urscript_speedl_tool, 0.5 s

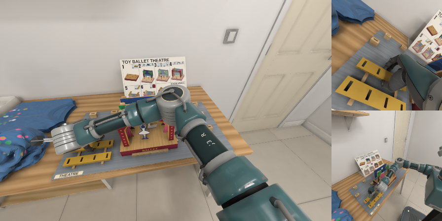R -332 473 322, -11 99 3, -16 -5 99, 29, tips 15 24 124, 24 68 125, 7 68 125, -10 40 61, -21 40 55. Base. Head -17 40. Camera 501, 0 64 77, 100 0 0

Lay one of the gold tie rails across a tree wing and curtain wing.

speedl(in_tool([0.001, 0.009, -0.038, 0.01, 0.00, -0.05]), a=5)
rq_move(217)
set_thumb([0.000, 0.000, 0.000])
set_index([0.000, 0.000, 0.000])
set_middle([0.000, 0.000, 0.000])
set_ring([0.000, 0.002, -0.007])
set_little([-0.002, 0.001, -0.006])
set_base([0.000, 0.000, 0.000])
set_head([0.00, 0.00])
